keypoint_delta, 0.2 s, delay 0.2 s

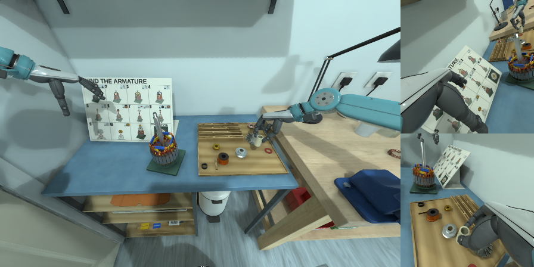R 244 372 390, -30 93 -23, -60 1 80, 9, tips 15 31 124, 15 65 125, 6 45 63. L -402 236 415, 15 99 -2, -57 7 -82, 96, tips 15 12 123, 21 -106 124, 4 -106 125. Base. Head -12 42. Camera 1303, 0 67 74, 100 0 0

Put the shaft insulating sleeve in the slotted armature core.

R481466499495501507506500493t500508497i501491498m500500501 L500500500 B500500500
